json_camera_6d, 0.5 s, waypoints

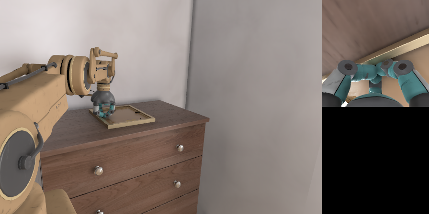R -273 39 1054, -9 97 20, 42 -15 90, 1, tips 0 -8 106, 11 6 111, -10 6 111. Camera 340, 5 -97 -25
{"arm": {"position": [-0.273, 0.039, 1.054], "rotation": [-0.904, -0.166, 0.395, 0.419, -0.150, 0.896], "gripper": 0.001, "thumb": [0.000, -0.008, 0.106], "index": [0.011, 0.006, 0.111], "middle": [-0.010, 0.006, 0.111]}}

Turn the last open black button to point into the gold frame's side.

{"arm": {"position": [-0.274, 0.039, 1.056], "rotation": [-0.904, -0.170, 0.393, 0.419, -0.157, 0.894], "gripper": 0.000, "thumb": [0.000, -0.005, 0.104], "index": [0.001, 0.001, 0.101], "middle": [-0.001, 0.001, 0.100]}}
